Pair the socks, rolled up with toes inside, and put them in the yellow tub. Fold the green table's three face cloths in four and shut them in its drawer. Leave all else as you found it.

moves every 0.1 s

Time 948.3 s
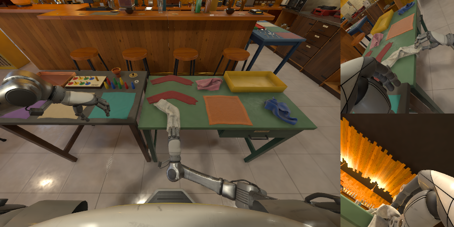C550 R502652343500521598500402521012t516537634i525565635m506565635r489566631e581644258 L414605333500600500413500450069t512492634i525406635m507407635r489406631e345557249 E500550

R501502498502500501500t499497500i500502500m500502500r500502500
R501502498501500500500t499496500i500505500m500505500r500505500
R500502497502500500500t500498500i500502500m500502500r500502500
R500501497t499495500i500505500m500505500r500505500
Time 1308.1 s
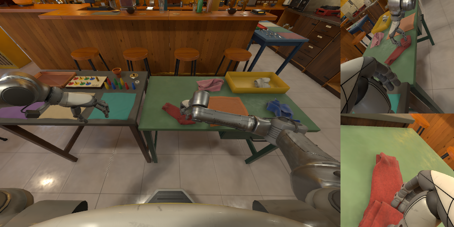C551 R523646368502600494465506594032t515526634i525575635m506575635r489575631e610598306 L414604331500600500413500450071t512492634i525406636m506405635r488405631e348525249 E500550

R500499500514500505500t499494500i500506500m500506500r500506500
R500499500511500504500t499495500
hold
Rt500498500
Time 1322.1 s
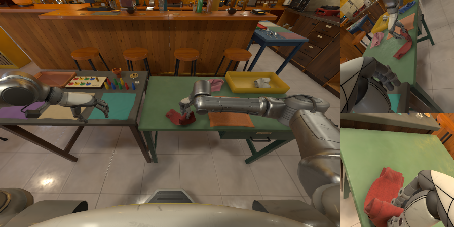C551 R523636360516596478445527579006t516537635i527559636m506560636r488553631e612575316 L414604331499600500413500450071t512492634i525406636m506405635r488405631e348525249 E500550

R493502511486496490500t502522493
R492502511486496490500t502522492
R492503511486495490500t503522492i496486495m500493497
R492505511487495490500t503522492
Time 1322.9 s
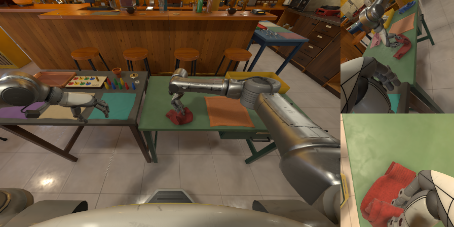C551 R518641368548571449451570552006t516536635i526558637m507559636r489552631e579569332 L414604330499600500413500450071t512492634i525406636m506405635r488405631e348525249 E500550

R494510507492496491500t503522493
R496509505494496493500t503522493
R498506503496497496500t503522492
R499503501498498498500t503523492
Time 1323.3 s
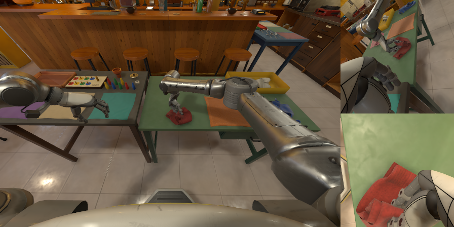C551 R516644371557561445456580542006t516536635i526558637m507559636r489552631e565571334 L415604330499600500413500450071t512492634i525406636m506405635r488405631e349525249 E500550

Rt503523492
Rt503523492
Rt503523492
Rt503523492
Rt503523492
Rt503523492
Rt503523492
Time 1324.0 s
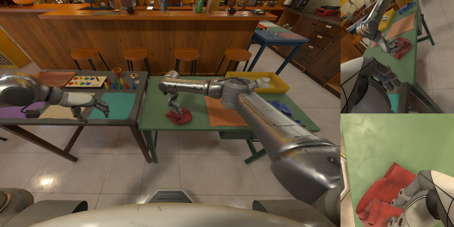C551 R516645371558560445456580541006t516536635i526558637m507559636r489552631e563571334 L414604330500600500413500450071t512492634i525406636m506405635r488405631e349525249 E500550

Rt503523492
Rt503523492
Rt503523492
Rt503523492
Rt503523492
Rt503523492
Rt503523492
Rt503523492
Rt503523492
Rt503523492
Rt503523492
Rt503523492
Rt503523492
Rt503523492
Rt503523492
Rt503523492
Rt503523492
Rt503523492
Rt503523492
Rt503523492
Rt503523492
Rt503523492
Rt503523492
Rt503523492
Rt503523492
Rt503523492
Rt503523492
Rt503523492
Rt503523492
Rt503523492
Rt503523492
Rt503523492
Rt503523492
Rt503523492
Rt503523492
Rt503523492
Rt503523492
Rt503523492
Rt503523492
R504498497501500501500t503523492
R508495494503500502500t503523492
R509494493505501504500t502521493i497488495r501500500
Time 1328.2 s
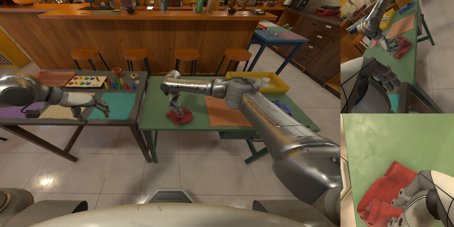C551 R518644370557563447455578544006t516536635i526558637m507559636r489552631e567571334 L415604330500600500413500450071t512492634i525406636m506405635r488405631e349525249 E500550

R506496495506501507500t502514496i498494497m500497498r500504500
R503499497507500508500t501506498i499501498m500501499r500508501
R501500498507500508500t500501499i499505499m500504500r500510500
R499500499508500509500t501503499i499502499m500501500r500507500
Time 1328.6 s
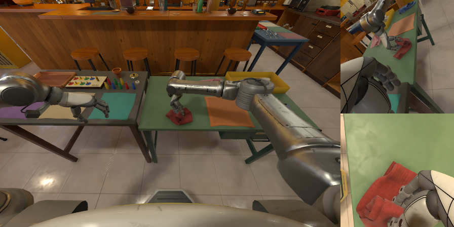C551 R518644369549574453447568551011t516536635i525563636m507563636r489561631e578571332 L414604330500600500413500450071t512492634i525406636m506405635r488405631e348525249 E500550

R500500499509500509500t500500499i499504499m500504499r500506500e521501495
R501500499509500509500t500501499m500502499
R501499500509500510500t500497499i500505499m500506499r500505500
R500500500509500511500t500499500i500502500m500503500r500502500
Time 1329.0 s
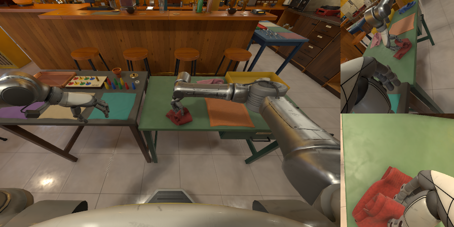C551 R517644370538585464439552559017t516535634i525568635m507568635r489567631e587572329 L414604330500600500413500450071t512492634i525406636m506405635r488405631e348525249 E500550

R500500499510500511500t499495500i500504500m500505500r500504500
R500499499510500510500r500504500
R500499499510500510500t499495500i500503500r500504500
R500500499509500511500m500502500r500503500
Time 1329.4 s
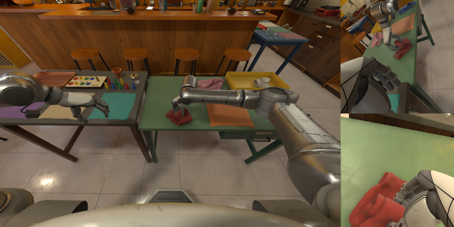C551 R516645371525594477432534565026t515530634i525572635m507572635r489572631e597576325 L414604331500600500413500450071t512492634i525406636m506405635r488405631e348525249 E500550

R500500500509500511500t499497500i500503500m500503500r500504500
R500499500510500511500t499497500i500503500m500503500
R499499499510500510500t499496500i500505500m500504500r500504500
R500499499510500510500i500503500m500502500
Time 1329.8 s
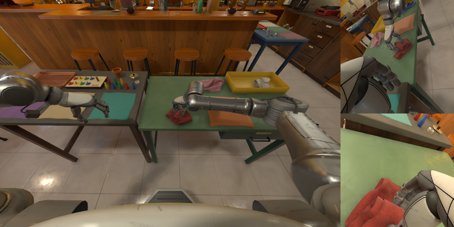C551 R514645372511599491429514568034t515526634i525576635m507576635r489576631e605581318 L414604331500600500413500450071t512492634i525406636m506405635r488405631e348525249 E500550

R500499500510500510500t499495500i500505500m500505500r500505500
R500499500510500511500t500497500i500502500m500502500r500503500
R500499499510500511500t499495500i500505500m500505500r500505500
R500499499508500508500
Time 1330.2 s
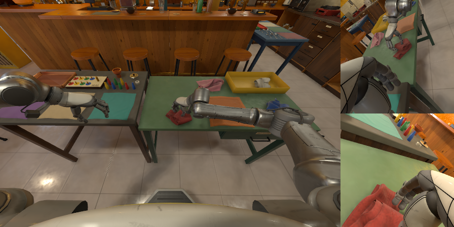C551 R513644372496600505428494569043t514521634i525581635m507581635r489581631e611589311 L414604331500600500413500450071t512492634i525406636m506405635r488405631e348525249 E500550

R500500499504500504500r500503500
Rt500498500
hold
hold
hold
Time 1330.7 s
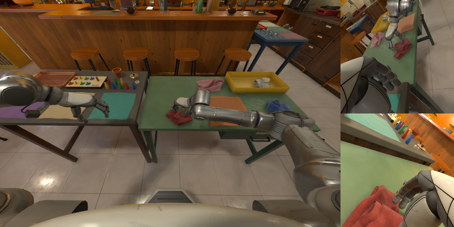C551 R513644373494600506428491569048t513518634i525582635m507582635r489583631e612591309 L414604331500600500413500450071t512492634i525406636m506405635r488405631e348525249 E500550

hold
R500497500t500499500i500501500m500502500r500501500
R500495500t500498500i500502500r500502500
R499493501t499497500i500503500m500503500r500503500
R499491501499501501500t500499500i500502500m500501500r500502500
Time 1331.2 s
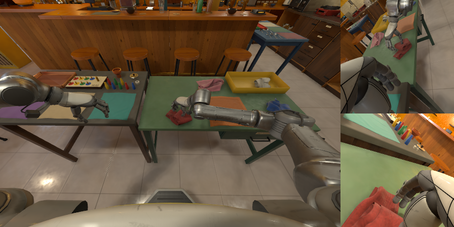C551 R513643373494600507428491569051t513517634i525584635m507584635r489585631e612590310 L414604331500600500413500450071t512492634i525406636m506405635r488405631e348525249 E500550

R498486501t499496500i500504500m500504500r500504500
R499483501t500499500i500501500m500502500r500501500
R499482501500501500500t499496500i500504500m500504500r500504500
R500483500t500499500i500501500m500501500r500501500
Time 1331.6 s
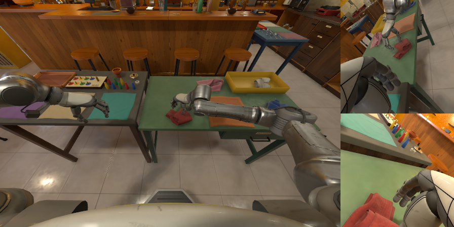C551 R512637374493600506429491570057t513514634i525587635m507588635r489588631e612587311 L414604331500600500413500450071t512492634i525406636m506405635r488405631e348525249 E500550

R502489498501502501500t499496500i500504500m500504500r500504500
R505495495503503502500t500499500i500501500m500501500r500501500e506502494
R510500491504504503500t499496500i500504500m500504500r500504500
R515501487503504503500t500499500i500501500m500501500r500501500
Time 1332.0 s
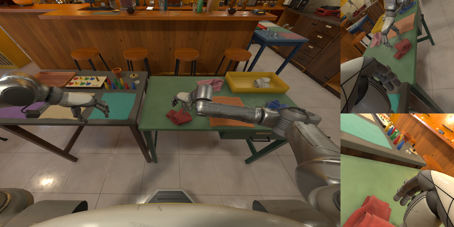C551 R514634372491599509432487572063t512511634i525590635m507590635r488591631e614588309 L414604331500600500413500450071t512492634i525406636m506405635r488405631e348525249 E500550

R518502484503503503500t499496500i500504500m500504500r500504500
R518502482503503503500t500498500i500502500m500502500r500501500
R518503482503503503500t499495500i500505500m500505500r500505500
R516503482504503504500t500498500i500502500m500502500r500502500
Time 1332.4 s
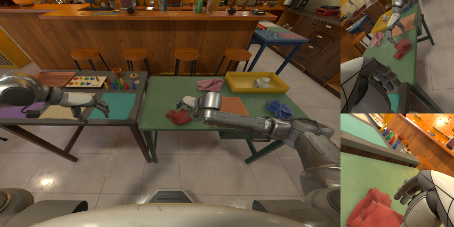C551 R520635366488598514436481575070t512508634i525594635m507594635r488594631e622592299 L414604331500600500413500450071t512492634i525406636m506405635r488405631e348525249 E500550

R514504483505504504500t499496499i500504500m499504500r500505500
R511505483507505505500t500498499i500502500m499502500r500502500
R509509484508505506500t499495500i500505500m500505500r500505500
R507512485509505507500t500499500i500501500m500501500r500501500
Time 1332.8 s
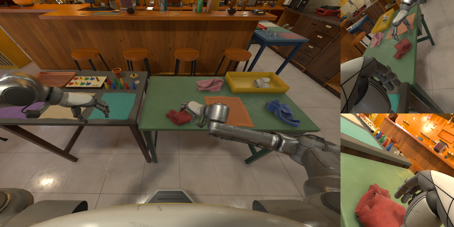C551 R525638360482595524443470576078t511504634i525598635m506598635r488599631e626601286 L414604331500600500413500450071t512492634i525406636m506405635r488405631e348525249 E500550

R506513487508505506500t499497500i500503500m500503500r500503500
R504512488507504505500t500499500i500501500r500501500
R503509491506503504500t499497500i500503500m500503500r500503500
R502507493504502502500
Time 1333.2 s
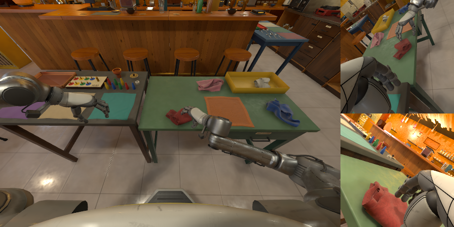C550 R526642356476591535450458576084t510501634i525601635m506601635r488602631e625613272 L414604331500600500413500450071t512492634i525406636m506405635r488405631e348525249 E500550

R502504496502501501500
R501501498
hold
hold
hold
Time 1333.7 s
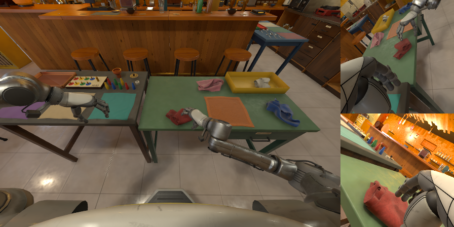C551 R527643355476590536451457576087t510500634i525602635m506602635r488603631e625615269 L414604331500600500413500450071t512492634i525406636m506405635r488405631e348525249 E500550

hold
R500499499
R500499500
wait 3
R499500499497498498500t500498500i500502500m500502500r500502500
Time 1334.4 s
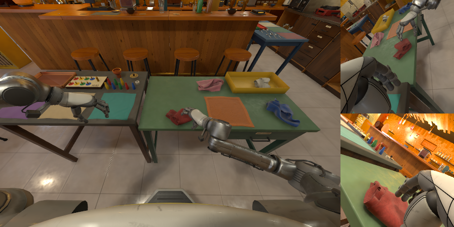C551 R526643355476590536451457576087t510500634i525602635m506602635r488603631e624615270 L414604331500600500413500450071t512492634i525406636m506405635r488405631e348525249 E500550

R498501500494496495500t500499500r500501500
R499502501492495494500t500497500i500503500m500503500r500503500
R499502500491495494500t500499500i500501500m500501500r500501500
R500503500491495494500t499497500i500503500m500503500r500504500
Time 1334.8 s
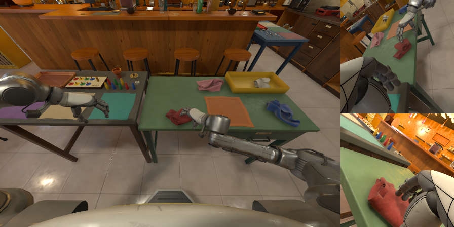C551 R526644355481595526443468576092t510497634i525605635m506605635r488606631e626607279 L414604331499600500413500450071t512492634i525406636m506405635r488405631e348525249 E500550

R500503500491495494500t500499500i500501500m500502500r500502500
R500505501492496493500t500498500i500502500m500503500r500503500
R500505501492496493500e497478526
R501507501492496493500t500498500i500502500e496478525
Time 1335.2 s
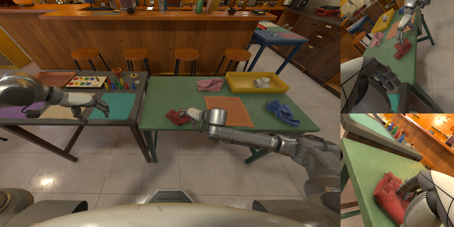C551 R526647355489599513436483575097t509495634i525608635m506608635r488609631e626598289 L414604331499600500413500450071t512492634i525406636m506405635r488405631e348525249 E500550

R501507501492497494500i500501500
R501506499
R502504497500500500500t500501500i500499500
R502506495504502503500
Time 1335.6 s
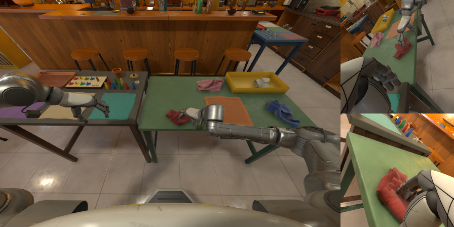C550 R526649355493600507434490574099t509494634i525609635m506609635r488609631e626594293 L414604331500600500413500450071t512492634i525406636m506405635r488405631e348525249 E500550

R502507493506503505500m500499500r500498500
R502508492508504506500i500497501r500499500
R502509491509505507500t500501500m500497501r500499500
R502509491509505508500i500496501m500496501
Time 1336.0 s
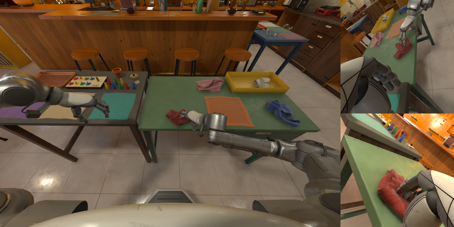C551 R526651354486597519439476576099t509495634i525610635m506610635r488608631e627604282 L414604331500600500413500450071t512492634i525406636m506405635r488405631e348525249 E500550

R502509491509505508500t500501500r500498500
R502509492510505507500t500503501m500498501r500496500
R502509492510505507500t500508501i500494501m500497500r500495500
R501509493510506507500t500501500i500496500r500499500
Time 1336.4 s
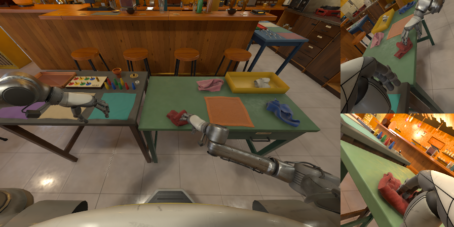C550 R526653352477591533448459575095t510499634i525608635m506610635r488605631e624618266 L414604331500600500413500450071t512492634i525406636m506405635r488405631e348525250 E500550

R501508493510506507500t499500500i500497501m500499500r500499500
R500508493511506506500t500506500i500493501m500497500r500498500
R500508494511505506500t500500499i500496500m500496500r500499500
R500508494511505506500i500496500m500494500
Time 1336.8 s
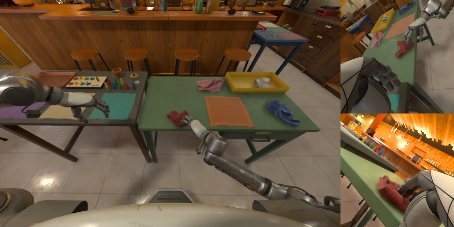C550 R526656350471583548458444571088t511503634i525606635m506609635r488604631e613631247 L414604331500600500413500450071t512492634i525406636m506405635r488405631e348525250 E500550

R500507494511506506500t499500500i500497501m500497501r500498500
R500507494511506506500t500499500i500497501m500495501r500499500
R500507494511506506500i500496500m500497500
R500507494512506505500t499500500i500499500m501500500r500499500
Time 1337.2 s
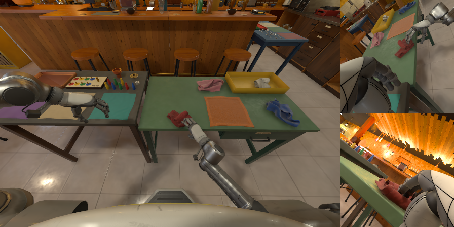C550 R525657349468571563469430564088t510500634i525604635m506605635r488603631e592642227 L414604331500600500413500450071t512492634i525406636m506405635r488405631e348526250 E500550

R500507494512506505500t500506501i500497501m500499500r500497500
R500506494511506505500t500501500i500497500m500498500r500499500
R500506494511506505500t500501500i500496500m500495500r500498500
R500505494511506504500t500499499m500495500
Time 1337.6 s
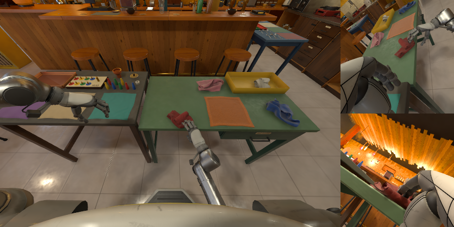C550 R525659348469558576479418554084t511502634i525601635m507603635r488601631e559646213 L414604331500600500414500450071t512492634i525406636m506405635r488405631e348526250 E500550

R500504495511506504500t500504500m500499500r500496500e449495492
R501502497507504502500t500499500m500499500r500499500e482498497
R502501499503502501500t500499500m500498500e510501499
Ri500498500m500498500r500501500e523502500
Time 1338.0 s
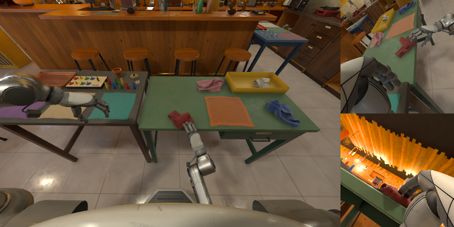C550 R525660347472548583485412545082t511503634i525601635m507601635r488600631e550645211 L415604331500600500413500450071t512492634i525406636m506405635r488405631e349526250 E500550

Re523502500
Re521501500
Rm500499500e518501500
Re517500501
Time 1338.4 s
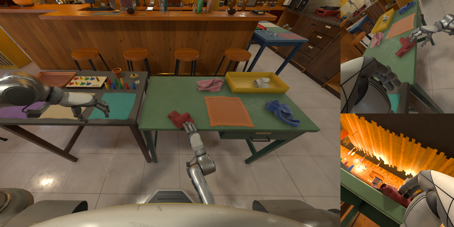C550 R525660347472548583485412545082t511502634i525600635m507601635r488600631e558645211 L414604331500600500413500450071t512492634i525406636m506405635r488405631e348526250 E500550

Re516500501
Rm500498500e514500501
Re513500501
Ri501499500e513500501
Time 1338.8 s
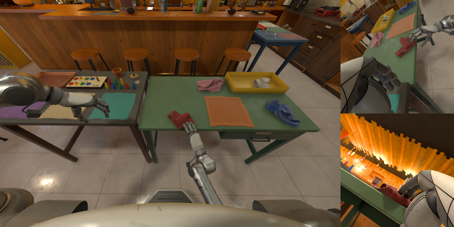C550 R525660347472548583485412545081t511502634i525600635m507600635r488600631e564645211 L414604331500600500413500450071t512492634i525406636m506405635r488405631e348526250 E500550

R500499499
Re511500502
R500500499501500500500t500501500i500498500m500498500r500499500e516499503
R500501498505502502500t500504500i499497500m500499500r500496500e523499508
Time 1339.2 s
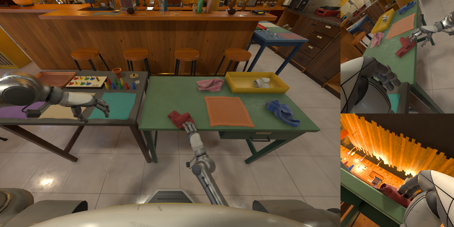C550 R525660347472547584485412545081t511503634i525599635m507599635r488600631e570645212 L414604331500600500413500450071t512492634i525406636m506405635r488405631e348526250 E500550

R500503496509504503500t500509501i499494501m500497500r500493500
R500503495511505503500t500502500i500498500r500498500
R500503496512505503500t500503500i500496500m500498500r500497500
R500502496512505504500t500498499i500499500r500500501
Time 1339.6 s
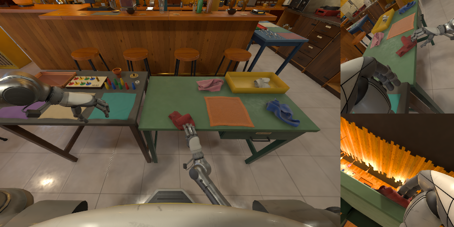C550 R524660346476534591491406533073t511508634i525596635m507597635r488596631e578645217 L414604331500600500413500450071t512492634i525406636m506405635r488405631e348526250 E500550

R499501496512505503500t500498500r500498500
R499501496511504502500t500504500i500496500m500497500r500495500
R500500496509503502500t500502500i500498500m500498500r500499500
R500500497507503502500t500499500i500501500m500499500r500499500
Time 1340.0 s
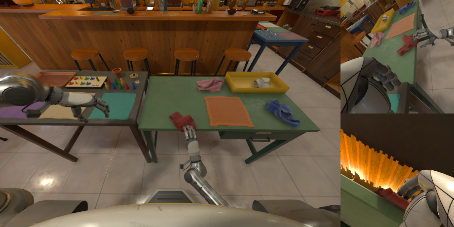C550 R524660345481519596496402518069t512509634i525594635m507596635r488593631e579646222 L414604331500600500413500450071t512492634i525406636m506405635r488405631e348526250 E500550

R500500498505502501500t500505500i500496500m500497500r500496500
Rt500501500i500498500m500498500r500499500
R501499499t500503500r500498500
Rt500498500m500499500r500502500
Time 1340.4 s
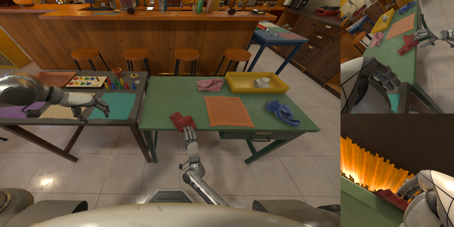C550 R524660345482514597497401514066t512511634i525593635m507594635r488592631e578646224 L414604331500600500413500450071t512492634i525406636m506405635r488405631e348526250 E500550

hold
Rr500501500
hold
R501500499
Rm500499500
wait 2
Rm500499500
hold
R501496499t500498500i500501500m500501500r500502500
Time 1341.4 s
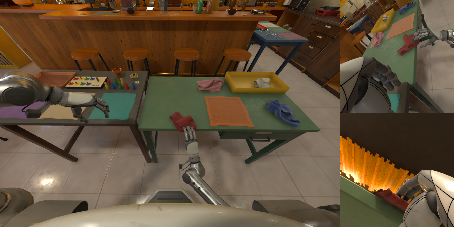C550 R524660344482514597497401514067t512509634i525593635m506593636r488594631e578646224 L414604331500600500413500450071t512492634i525406636m506405635r488405631e348526250 E500550

R501491499499499500500
R502487499498497500500t499497500i500503500m500503500r500503500
R502486500497496500500
R501486502496494500500t499496500i500503500m500503500r500503500
